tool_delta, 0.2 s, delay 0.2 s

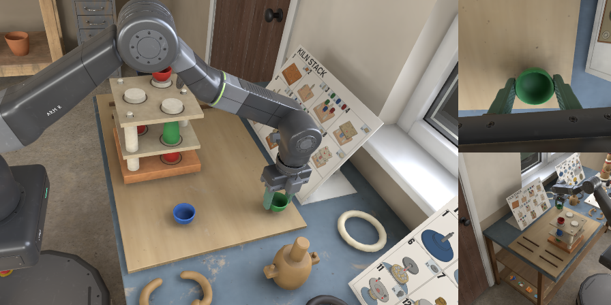R 213 677 594, 0 100 0, 91 0 41, 53. Base. Camera 724, 8 66 75, 99 -13 0

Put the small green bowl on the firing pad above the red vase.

R502499419500500500494 B500500500
